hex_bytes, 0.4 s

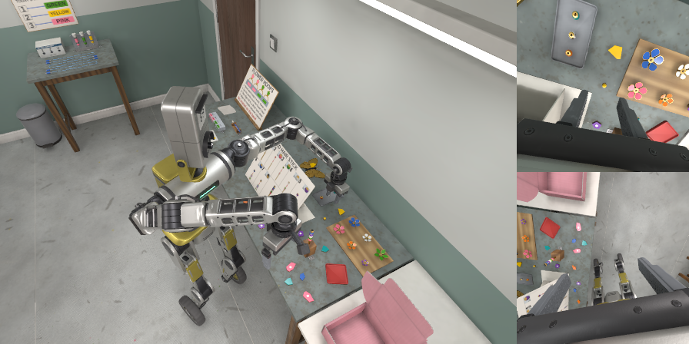R 67 830 459, 0 100 0, -68 0 -73, 110. L 350 1145 912, 0 100 1, 51 1 -86, 48. Base. Camera 1296, 0 73 68, 100 0 0

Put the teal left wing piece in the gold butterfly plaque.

800800800800800800000495BF585E800800800904800800800
